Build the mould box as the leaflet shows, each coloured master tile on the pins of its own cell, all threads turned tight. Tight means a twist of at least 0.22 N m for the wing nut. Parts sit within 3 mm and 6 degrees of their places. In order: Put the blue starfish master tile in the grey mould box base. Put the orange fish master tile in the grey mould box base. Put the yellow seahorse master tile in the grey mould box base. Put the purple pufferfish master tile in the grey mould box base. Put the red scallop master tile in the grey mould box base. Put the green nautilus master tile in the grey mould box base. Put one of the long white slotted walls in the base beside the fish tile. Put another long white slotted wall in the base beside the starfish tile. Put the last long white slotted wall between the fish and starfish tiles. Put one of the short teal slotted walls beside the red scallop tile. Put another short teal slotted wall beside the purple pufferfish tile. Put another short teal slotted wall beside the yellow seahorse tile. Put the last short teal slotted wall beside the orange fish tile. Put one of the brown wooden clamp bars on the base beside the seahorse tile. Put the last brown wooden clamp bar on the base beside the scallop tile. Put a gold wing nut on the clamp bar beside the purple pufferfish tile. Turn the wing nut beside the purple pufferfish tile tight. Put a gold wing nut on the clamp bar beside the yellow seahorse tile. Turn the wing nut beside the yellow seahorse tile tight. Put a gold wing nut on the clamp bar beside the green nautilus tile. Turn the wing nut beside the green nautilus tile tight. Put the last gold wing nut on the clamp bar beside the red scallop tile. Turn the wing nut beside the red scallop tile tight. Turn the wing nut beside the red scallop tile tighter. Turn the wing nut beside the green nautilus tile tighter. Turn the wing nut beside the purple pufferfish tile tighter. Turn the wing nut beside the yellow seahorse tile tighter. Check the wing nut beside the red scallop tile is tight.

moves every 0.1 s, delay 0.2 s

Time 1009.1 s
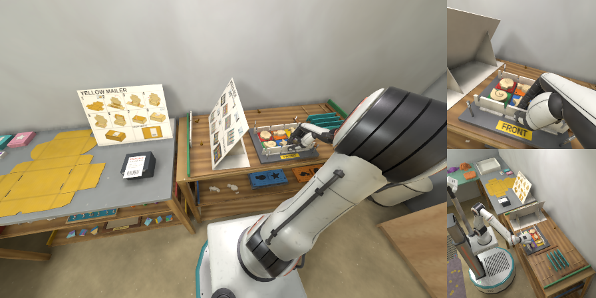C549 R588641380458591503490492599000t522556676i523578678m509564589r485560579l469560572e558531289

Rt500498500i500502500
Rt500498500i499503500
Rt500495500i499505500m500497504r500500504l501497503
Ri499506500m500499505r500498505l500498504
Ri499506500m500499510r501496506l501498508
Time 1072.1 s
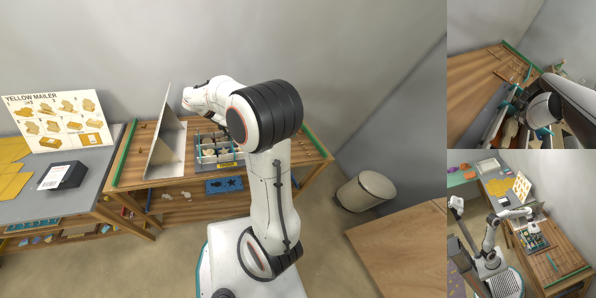C550 R511639396509600501598491516000t520556676i533577678m508577677r485561579l469560572e519535303

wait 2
Rt501517494i498491497m500492496
Rt500499500i500499500m500499500
Ri500501500m500501500
Rt500498500i500501500m500501500
Rt500498500i500502499m500502499
Rt500497500i500502499m500502499
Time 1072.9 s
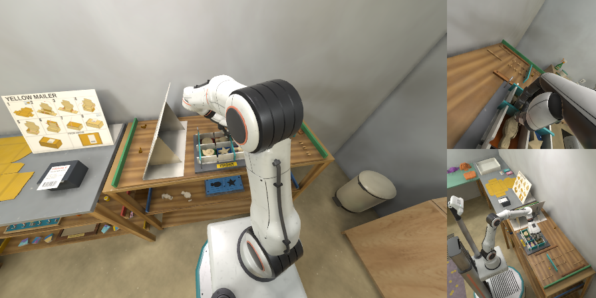C550 R511639396509600501598491516002t520555676i533579678m508579678r485561579l469560572e519535303

Rt500491501i500507500m500507500r500498505l501498505
Rt501489501l500498504
Rt501488502i500503501m501503501r500498510l501497508
Rt501489502m501500500l500499505
Rt500489502r500499506l500500504
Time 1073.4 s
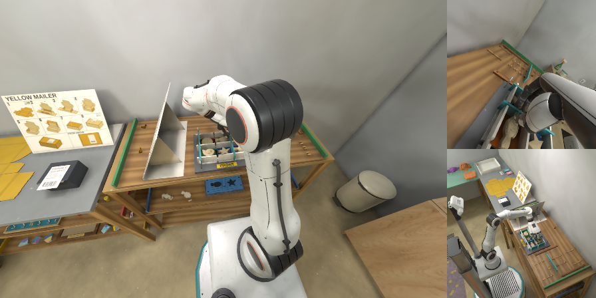C550 R511639396509600501598491516012t521553675i533586678m508586678r486559583l469558576e519535303

Rt500490502r500500503l501500502
Rt500491502r500500503l501500502
Rr500500502l501500502
Rt500492502l501500502
R501498499l501499501
R501491499l500499501
